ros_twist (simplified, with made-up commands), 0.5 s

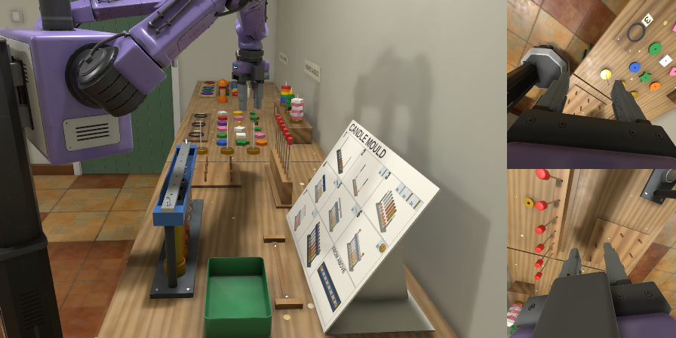R 516 -76 255, 0 0 -100, -99 11 0, 39. L 500 411 322, 0 0 -100, 99 -11 0, 66. Base. Camera -201 -979 498, 59 73 -35, 78 -62 2

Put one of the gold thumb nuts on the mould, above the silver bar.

right_twist: {linear: {x: 0.119, y: -0.206, z: -0.025}, angular: {x: 0.01, y: 0.00, z: 0.01}}
right_gripper: {position: 0.046}
left_twist: {linear: {x: 0.000, y: 0.000, z: 0.000}, angular: {x: 0.00, y: 0.00, z: 0.00}}
left_gripper: {position: 0.066}
cmd_vel: {linear: {x: 0.000, y: 0.000}, angular: {z: 0.000}}
